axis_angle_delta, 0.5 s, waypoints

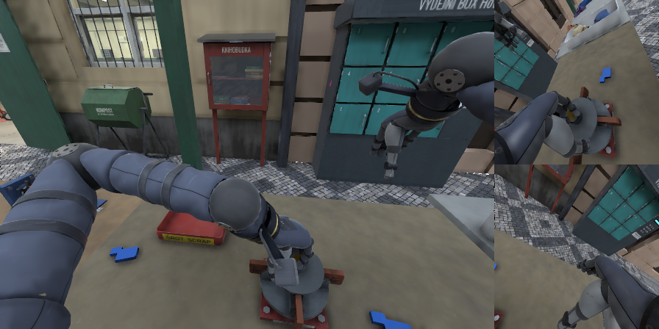R 598 -126 1141, 0 0 -100, 100 0 0, 96, tips 15 -12 123, 21 106 124, 4 106 125, -13 107 122, -28 104 102. L 390 32 971, 0 0 -100, -70 71 0, 31, tips 15 -12 124, 17 -73 125, 6 -43 74, -10 -40 66, -22 -39 59. Base. Camera 135 31 1344, 82 30 -48, 34 -94 0

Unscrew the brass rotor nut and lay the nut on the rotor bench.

right position: 0.0 0.1 -0.1; rotation: -0.52 0.85 0.00 0.1
left position: 0.2 -0.4 -0.1; rotation: 0.08 0.27 0.96 0.5; gripper: 3.8; thumb: 0.0 0.0 0.0; index: -0.3 -1.4 0.0; middle: 0.0 0.0 0.0; ring: 0.0 0.0 -0.1; little: 0.0 0.0 0.0
base: 0.0 0.0 0.0
